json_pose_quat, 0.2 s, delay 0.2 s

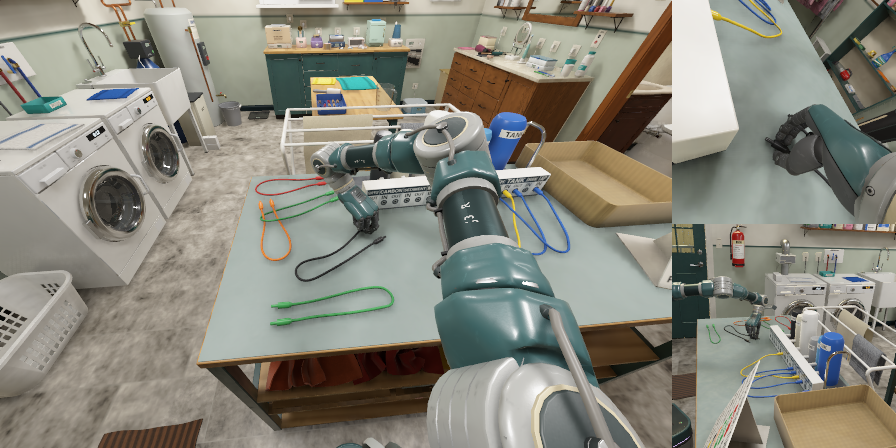R 502 -429 874, 2 -5 -100, -95 -31 0, 16, tips 15 32 124, 24 63 125, 6 62 125, -10 40 66, -21 39 60. Base. Head -36 43. Camera 119 -52 1379, 59 -43 -68, -59 -81 0
{"arm": {"position": [0.502, -0.429, 0.874], "rotation": [0.015, 0.809, -0.587, 0.025], "gripper": 0.016, "thumb": [0.015, 0.032, 0.124], "index": [0.024, 0.063, 0.125], "middle": [0.006, 0.062, 0.125], "ring": [-0.010, 0.040, 0.066], "little": [-0.021, 0.039, 0.060]}, "base": [0.000, 0.000, 0.000], "head": [-0.627, 0.749]}

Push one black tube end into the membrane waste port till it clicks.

{"arm": {"position": [0.503, -0.429, 0.871], "rotation": [0.016, 0.809, -0.587, 0.024], "gripper": 0.000, "thumb": [0.015, 0.037, 0.124], "index": [0.024, 0.058, 0.125], "middle": [0.006, 0.057, 0.125]}, "head": [-0.626, 0.749]}
